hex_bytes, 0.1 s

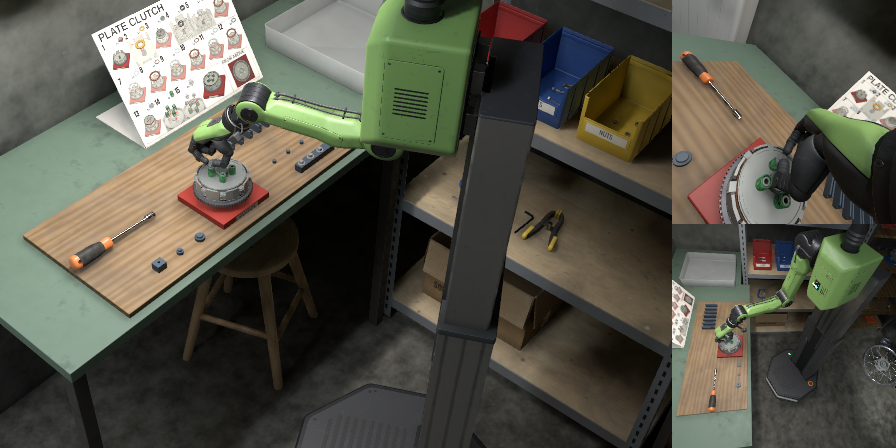R -230 1352 1606, 0 100 0, -92 0 38, 3, tips 18 34 105, 19 59 107, 7 45 70, -10 42 62. Base. Camera 2317, 3 69 73, 100 -4 0

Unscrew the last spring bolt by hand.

800800800800800800FFF7FA8147FD8027E87F6800800800800800800800800800
